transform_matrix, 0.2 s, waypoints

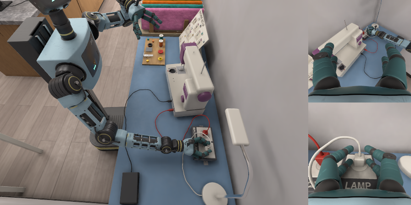R 701 -418 78, 99 -8 -13, -7 -100 4, 23, tips 19 -21 131, 19 19 131, -19 24 131, -19 -25 131. L 416 87 448, 57 -65 -50, -76 -65 -2, 112, tips 19 66 131, 19 -66 131, -19 -66 131, -19 66 131. Base. Camera 429 -621 867, 0 54 -84, 100 -3 -2
right matrix: 0.136 -0.072 0.988 0.701 0.032 -0.997 -0.077 -0.418 0.990 0.042 -0.133 0.078; gripper: 0.023; thumb: 0.019 -0.021 0.131; index: 0.019 0.019 0.131; middle: -0.019 0.024 0.131; ring: -0.019 -0.025 0.131
left matrix: 0.312 -0.757 0.574 0.416 -0.390 -0.653 -0.649 0.087 0.866 -0.021 -0.499 0.448; gripper: 0.112; thumb: 0.019 0.066 0.131; index: 0.019 -0.066 0.131; middle: -0.019 -0.066 0.131; ring: -0.019 0.066 0.131
base: 0.000 0.000 0.000

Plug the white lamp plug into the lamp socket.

right matrix: 0.147 -0.071 0.987 0.676 0.031 -0.997 -0.077 -0.416 0.989 0.041 -0.144 0.090; gripper: 0.078; thumb: 0.019 -0.047 0.130; index: 0.019 0.047 0.130; middle: -0.019 0.048 0.131; ring: -0.019 -0.048 0.130
left matrix: 0.311 -0.757 0.575 0.416 -0.390 -0.653 -0.649 0.087 0.867 -0.023 -0.498 0.448
